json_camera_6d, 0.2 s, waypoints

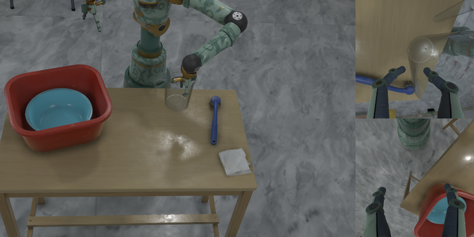R -342 -377 1869, -10 67 73, 70 57 -43, 83, tips 0 -50 96, 0 49 97. L 20 -112 1839, -16 49 85, -25 -86 45, 26, tips 0 18 97, 0 -19 97. Camera 1399, 10 -67 -73
{"right": {"position": [-0.342, -0.377, 1.869], "rotation": [0.708, -0.470, 0.527, 0.700, 0.569, -0.432], "gripper": 0.083, "thumb": [0.000, -0.050, 0.096], "index": [0.000, 0.049, 0.097]}, "left": {"position": [0.020, -0.112, 1.839], "rotation": [-0.954, 0.142, -0.265, -0.252, -0.858, 0.447], "gripper": 0.026, "thumb": [0.000, 0.018, 0.097], "index": [0.000, -0.019, 0.097]}}

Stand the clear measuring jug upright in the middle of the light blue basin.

{"right": {"position": [-0.342, -0.377, 1.869], "rotation": [0.708, -0.470, 0.528, 0.700, 0.569, -0.432], "gripper": 0.083, "thumb": [0.000, -0.049, 0.096], "index": [0.000, 0.049, 0.097]}, "left": {"position": [0.019, -0.104, 1.848], "rotation": [-0.954, 0.142, -0.265, -0.252, -0.858, 0.448], "gripper": 0.017, "thumb": [0.000, 0.016, 0.097], "index": [0.000, -0.016, 0.097]}}
